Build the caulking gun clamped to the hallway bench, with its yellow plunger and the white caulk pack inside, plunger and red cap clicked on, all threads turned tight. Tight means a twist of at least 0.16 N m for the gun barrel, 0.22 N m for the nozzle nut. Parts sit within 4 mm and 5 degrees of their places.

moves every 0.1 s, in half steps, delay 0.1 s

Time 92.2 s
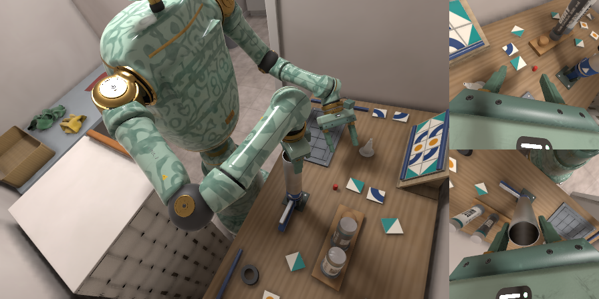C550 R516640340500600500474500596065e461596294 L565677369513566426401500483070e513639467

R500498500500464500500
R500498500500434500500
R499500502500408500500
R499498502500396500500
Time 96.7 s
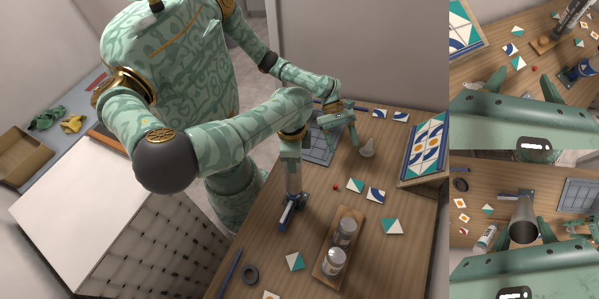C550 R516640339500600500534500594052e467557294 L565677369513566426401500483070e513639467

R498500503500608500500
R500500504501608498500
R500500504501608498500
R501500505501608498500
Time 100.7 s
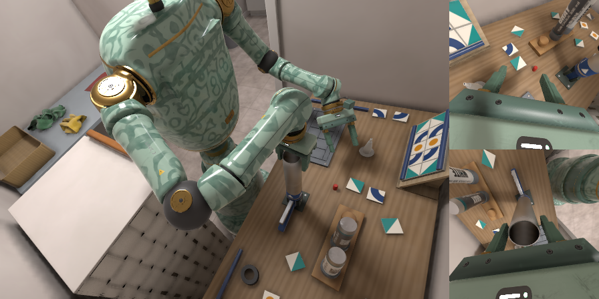C550 R516641340500600500417500556065e462590293 L565677369513566426401500483070e513639467

R500500500500394500500
R500500500500396500500
R500498500500394500500
R499498502500394500500
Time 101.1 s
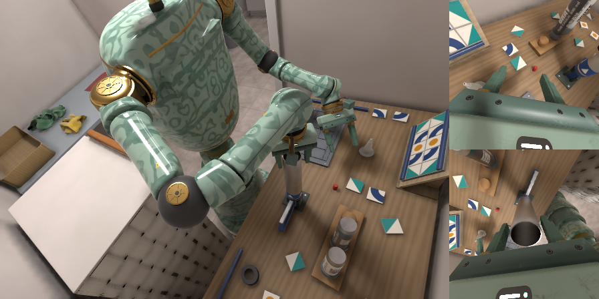C550 R516641340500600499402500482065e463584292 L565677369513566426401500483070e513639467

R499498502500394500500
R500498500502394501500
R500498500502394501500
R500500500500394500500
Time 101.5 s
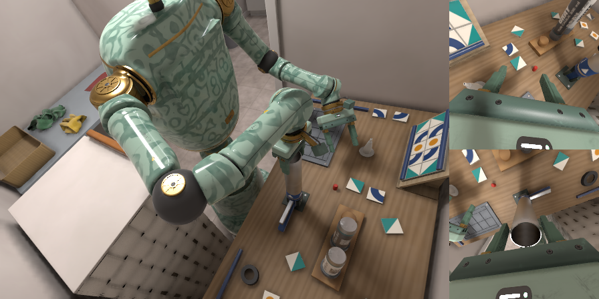C550 R516641340500600500442500418065e464578291 L565677369513566426401500483070e513639467

R499500502500396500500
R500498500500394500500
R500498500500394500500
R500498500500396500500
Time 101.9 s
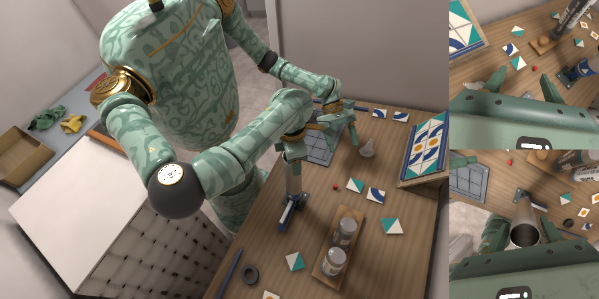C550 R516641340500600500516500401065e465573291 L565677369513566426401500483070e513639467

R499498502500394500500
R499498502500394500500
R500500500499394502500
R500500500500396500500
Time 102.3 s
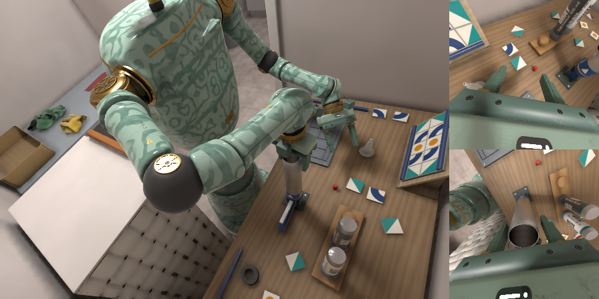C550 R516641340500600500580500440065e465568292 L565677369513566426401500483070e513639467

R500498500500402500500
R500498500500426500500
R500498500500450500475
hold
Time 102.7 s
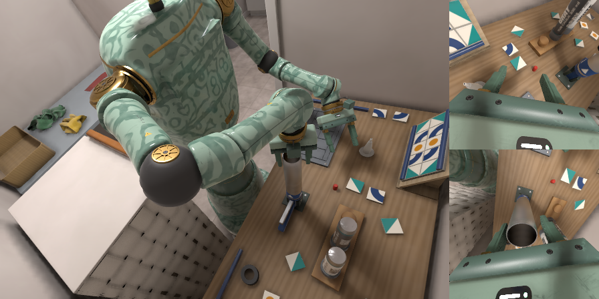C550 R516641340500600500600500498065e466564293 L565677369513566426401500483070e513639467

R504498500500496500500
R507498499500504500500
hold
hold
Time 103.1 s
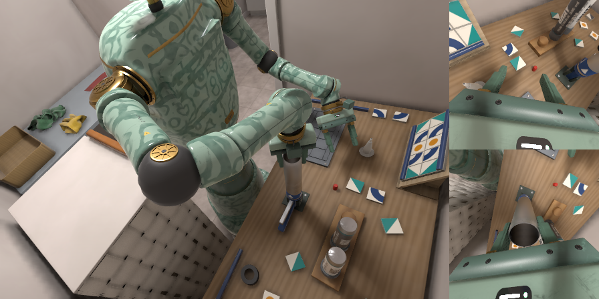C550 R515641340500600500600501503052e466563293 L564677369513566426401500483070e513639467

R507498499500520500500
R507498499500542500500
R507500499499572497500e498522496
R507500499499596497500
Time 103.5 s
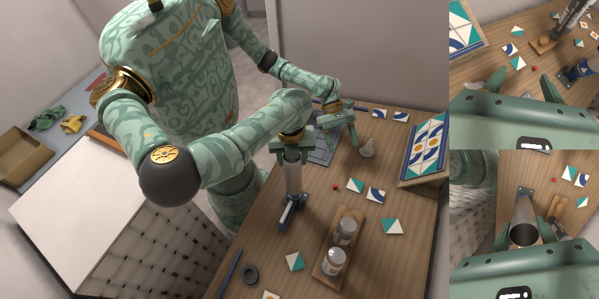C550 R515641340499600500599501484052e466564293 L564677369513566426401500483070e513639467

R507500499499612497500
R506500501499616497500
R504500500499616497500
R504500500499616497500
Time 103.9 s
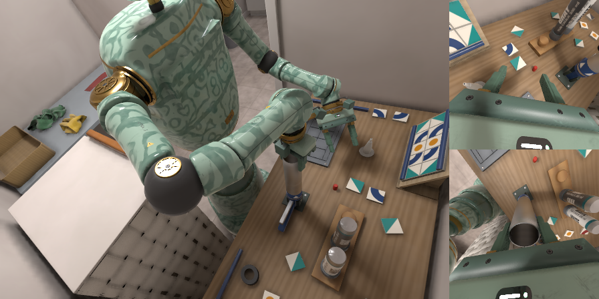C550 R516641340499600500559500419052e465569292 L564677369513566426401500483070e513639467

R504500500499614497500
R504500500499608497500
R504500500499588497500
R503500502499560497500
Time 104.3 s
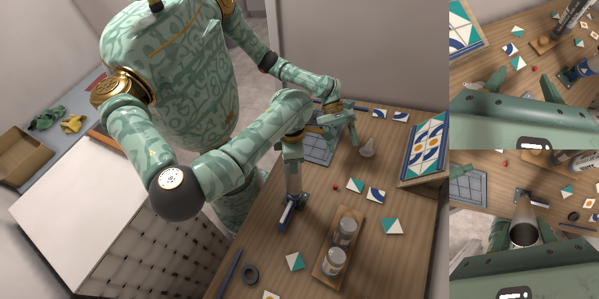C550 R516641340499600500486500401051e464574291 L565677369513566426401500483070e513639467

R501500503498536499500
hold
hold
R500498504499506502518
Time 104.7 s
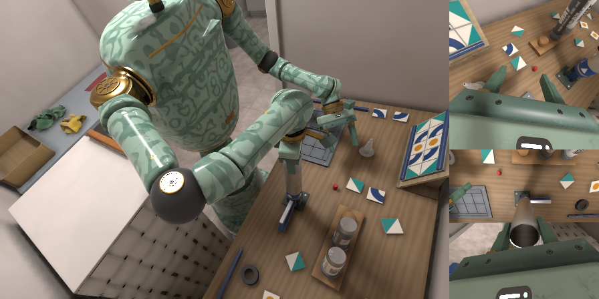C550 R516641339500600500468500405052e464576291 L565677369513566426401500483070e513639467

hold
R499496502
hold
hold
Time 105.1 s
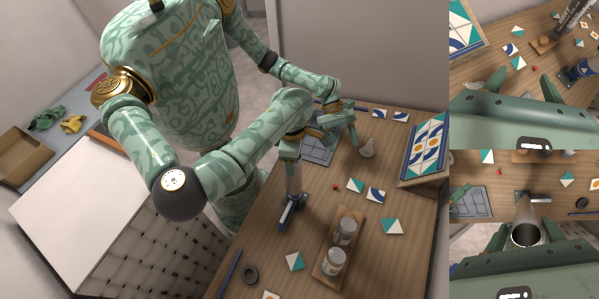C550 R516641340499600500466500406070e464576291 L565677369513566426401500483070e513639467

hold
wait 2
R500488500
R500474500500498500500
R499452502500494500500
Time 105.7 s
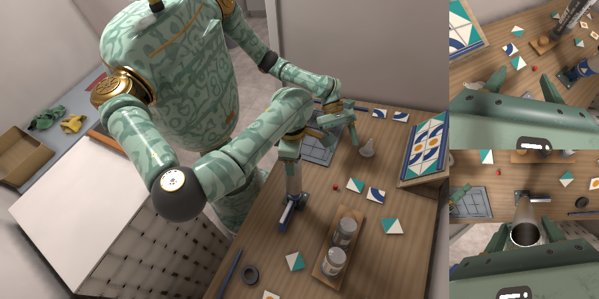C550 R516640340500600500465500406070e464576291 L565677369513566426401500483070e513639467

R499438497499492497500
R506440478498490492500
R511454456496488484500
R518478432493488475500
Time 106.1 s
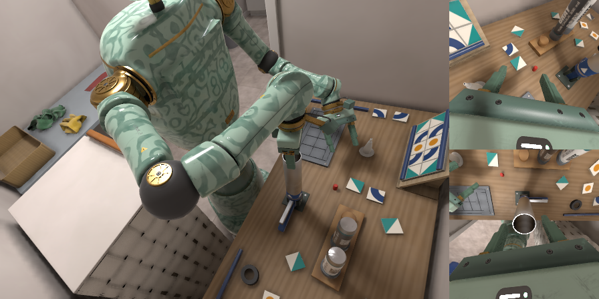C550 R517629338502600499470500404070e462569290 L565677369513566426401500483070e513639467

R522502418492490470500
R522518413491492467500
R520522412492492466500
R516526412492492466500
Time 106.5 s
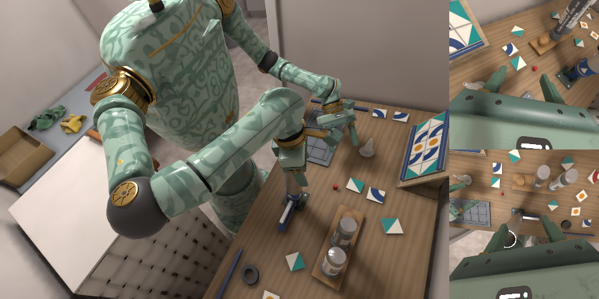C550 R521628322523597495478500402070e450569283 L565677369513566426401500483070e513639467

R512528415492490466500
R511532416493490464500
R511538416493492464500
R507544419495492465500
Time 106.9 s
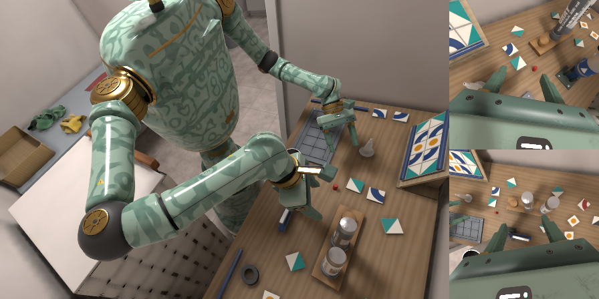C550 R525634304547588493485500401070e434576278 L565677369513566426401500483070e513639467

R507546423497490466500
R507546431497490466500
R506544437497492468500
R503534454498496476500
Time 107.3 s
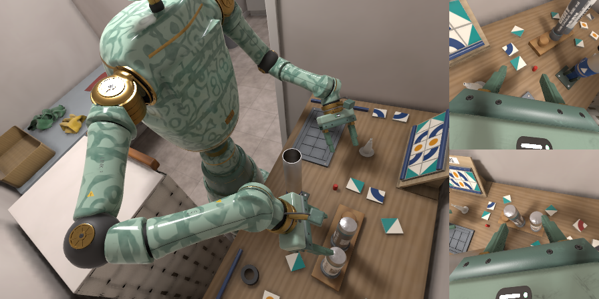C550 R527643288567574494491500400070e421584278 L565677369513566426401500483070e513639467

R502522471500498484500
R502510488499498493500
R500502496
hold
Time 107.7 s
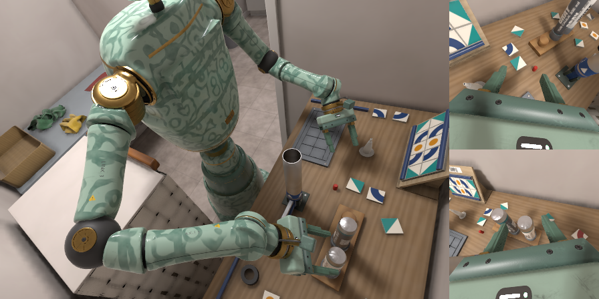C550 R527648281576565495494500400070e418587279 L565677369513566426401500483070e513639467

hold
hold
R505510503
R513522505
R521536503
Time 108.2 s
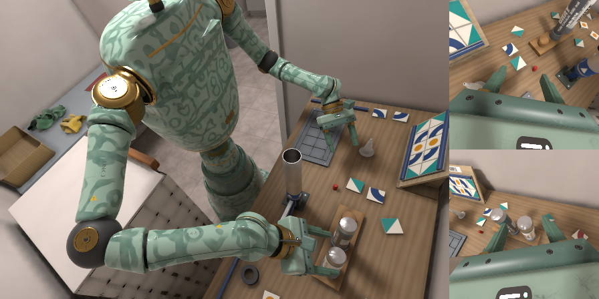C550 R528650281576565495494500400070e419588279 L565677369513566426401500483070e513639467

R525544500e533522507
R522540501e530520508
R515528502500500500471e521516507
R506514501e510510503
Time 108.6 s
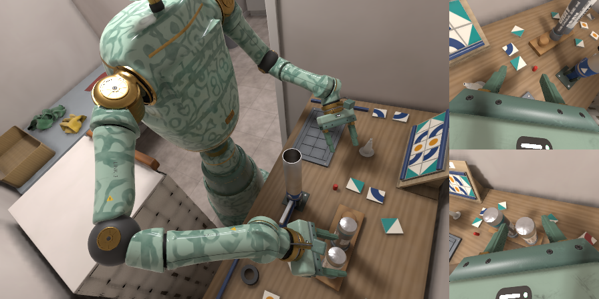C550 R533658281576565495494500400070e425592280 L565677369513566426401500483070e513639467

R503506499e506504501
hold
hold
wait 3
R499490502
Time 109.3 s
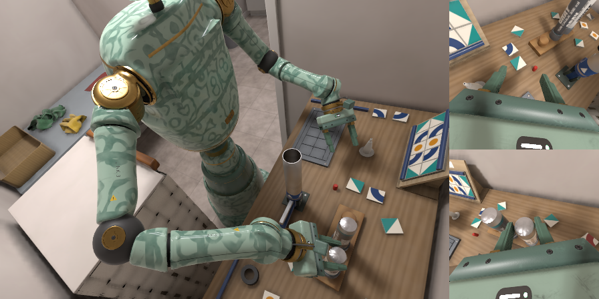C550 R534659281576564495494500400043e426593281 L565677369513566426401500483070e513639467

R499474502500500500500
R502446501
R500424504
R495412518500492500500
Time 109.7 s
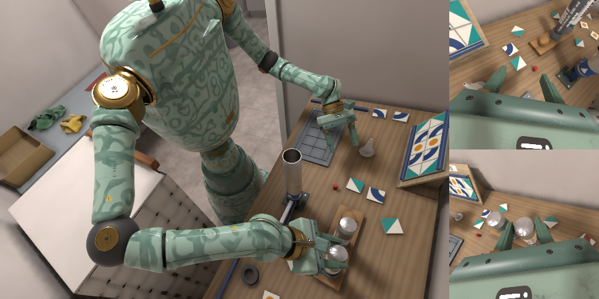C550 R534652281576565495494500400043e425591280 L565677369512566426401500483070e513639467

R489408535500484500500
R485410554500476500500e478448490
R485412567500470500500e483452493
R486412573501466498500e489458496
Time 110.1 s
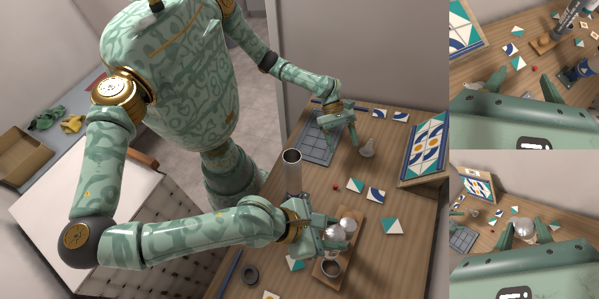C550 R531634290576565505507500400043e421581278 L565677369513566426401500483070e513639467

R490410575501466498500
R492410574500466500500
R497408574500466500500
R499408575501466498500
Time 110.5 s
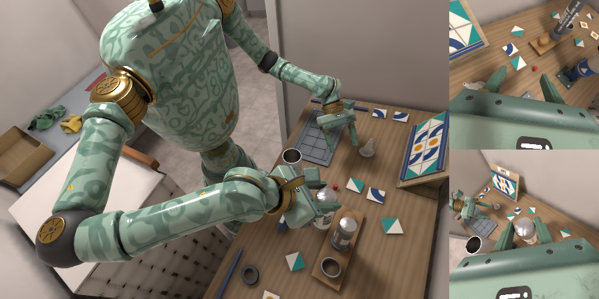C550 R529616305572565523530500405043e419573277 L565677369513566426401500483070e513639467

R497410574501466498500
R491408576501466498500
R490410575500468500500
R488418569500470500500
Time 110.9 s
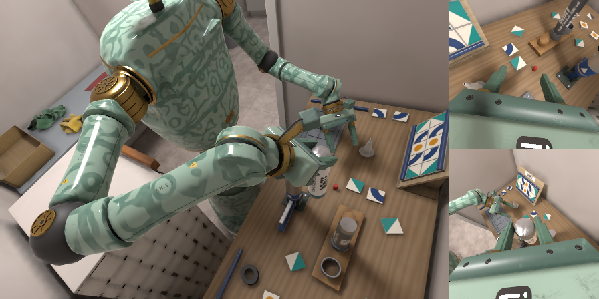C550 R528598320565565540552500415043e423568277 L565677369513566426401500483070e513639467

R488426562501472498500
R488444546501478498500
R490464529501486498500e514482503
R496480516
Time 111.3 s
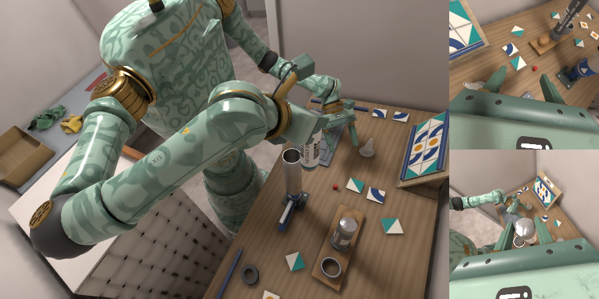C550 R525585331557565550566500425043e428563277 L565677369513566426401500483070e513639467

hold
hold
R498498499
hold
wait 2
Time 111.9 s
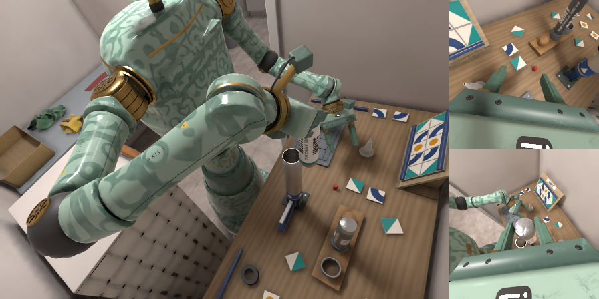C550 R525584332557565551567500426043e428562278 L565677369513566426401500483070e513639467

R491498508
R478498518
R464496530
R458498538
R465510533
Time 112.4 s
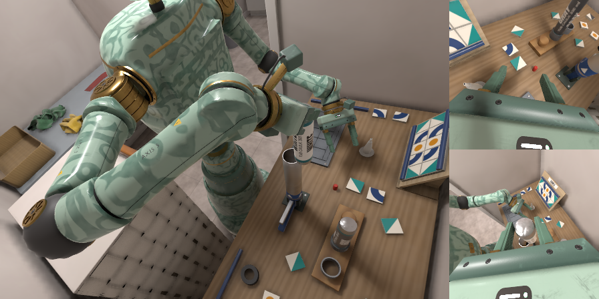C550 R521584336557565551567500426043e426562277 L565677369512566426401500483070e513639467

R477524519500498500500
R491542508
R496554502
R499562502
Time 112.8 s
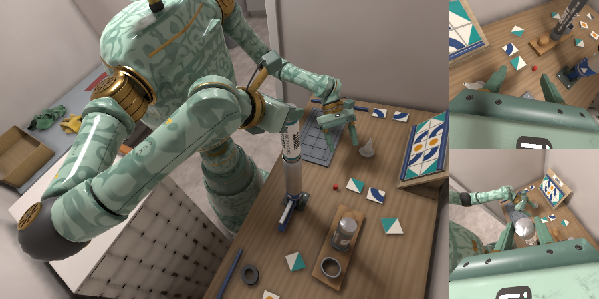C550 R516589340556565552568500426043e423564277 L565677369513566426401500483070e513639467

R499566502
R499570502
R498570499e502520501
R500568500e500520500
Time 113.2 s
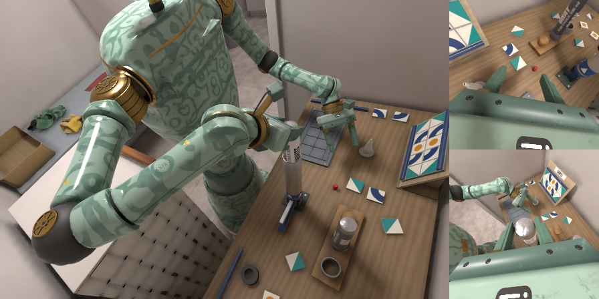C550 R517604341556564552568500427043e423570277 L565677369513566426401500483070e513639467

R499568502e502524501
R499568502e505526503
R497566501e508522502
R497552501e505520503
